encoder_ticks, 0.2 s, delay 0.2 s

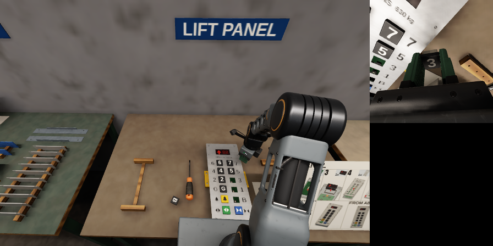R joints 15 33 114 0 32 -65, 461 -104 82, 1 -1 -100, 78 -63 1, 29. Torso joints 579. Base. Camera 20 170 758, 70 3 -72, 4 -100 0
2213,2427,3348,2043,2411,1306,29,579,0,0,2048

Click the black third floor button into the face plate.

2142,2316,3568,2037,2309,1864,0,579,0,0,2048
